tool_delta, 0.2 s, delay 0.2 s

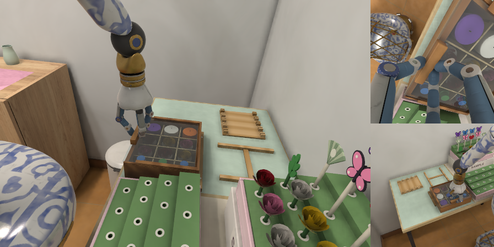R -103 372 504, 5 100 1, 99 -5 -11, 11, tips 0 -19 147, 9 7 144, -8 7 144. Base. Camera 1247, 4 55 83, 100 -8 0

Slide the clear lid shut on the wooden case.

R500503500500500500503t500498500i502501500m498501500
